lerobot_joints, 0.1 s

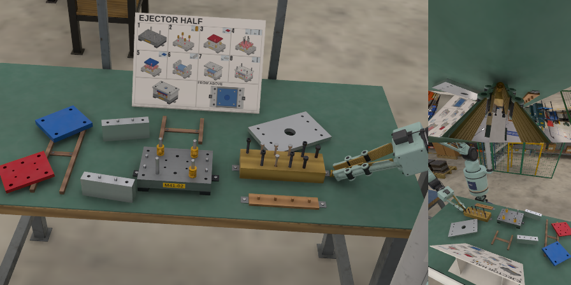R joints 11 53 136 95 56 -11, 585 178 29, 14 81 -57, -99 16 0, 19. Torso joints 163. Base. Camera -619 559 1069, 78 -1 -63, 3 -100 5
{"j1.pos": 10.6, "j2.pos": 53.2, "j3.pos": 135.8, "j4.pos": 95.1, "j5.pos": 55.5, "j6.pos": -11.0, "grip.pos": 11, "t1.pos": 163.1, "forward.pos": 0.0, "left.pos": 0.0, "turn_left.pos": 0.0}

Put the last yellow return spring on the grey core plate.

{"j1.pos": 10.5, "j2.pos": 51.9, "j3.pos": 136.2, "j4.pos": 94.5, "j5.pos": 55.4, "j6.pos": -9.8, "grip.pos": 6, "t1.pos": 163.2, "forward.pos": 0.0, "left.pos": 0.0, "turn_left.pos": 0.0}
